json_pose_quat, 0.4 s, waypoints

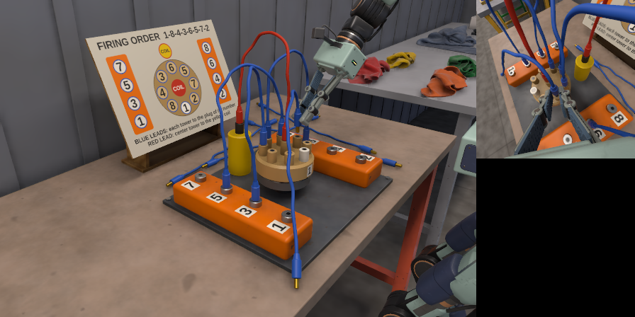R 421 238 985, 20 58 -79, 95 -32 0, 16. Base. Camera -32 1007 1311, 58 -68 -45, -76 -65 0
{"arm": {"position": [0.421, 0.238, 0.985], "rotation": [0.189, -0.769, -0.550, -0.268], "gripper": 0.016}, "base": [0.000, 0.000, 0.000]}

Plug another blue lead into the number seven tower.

{"arm": {"position": [0.420, 0.238, 0.985], "rotation": [0.189, -0.768, -0.550, -0.268], "gripper": 0.000}}
